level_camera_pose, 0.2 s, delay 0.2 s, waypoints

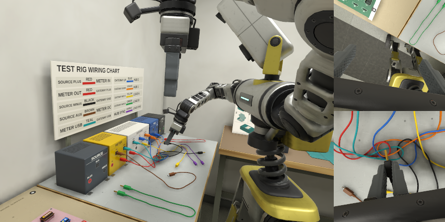R 26 349 929, -40 91 6, 14 0 99, 11. L 12 30 394, 0 100 0, 7 0 100, 110. Base. Camera 453, 1 20 98, 100 -6 0
R507587482460591506514500599011 L503508348500600500507500600110 B500500500

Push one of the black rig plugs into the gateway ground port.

R499589482461591513531500595000
